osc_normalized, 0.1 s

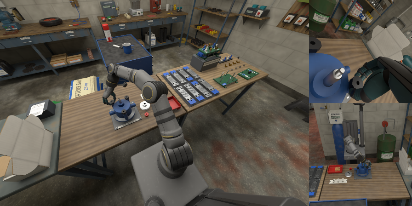R 526 185 131, 0 0 -100, -36 93 0, 24, tips 13 20 104, 20 55 105, 5 56 105. Base. Camera 8 125 660, 56 -28 -78, -45 -89 0

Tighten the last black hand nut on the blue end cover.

[0.000, 0.000, 0.000, 0.000, 0.001, -0.308, 0.79, 0.000, 0.000, 0.000, 0.000, 0.000, 0.000, 0.005, -0.008, -0.002, 0.000, 0.000, 0.000]
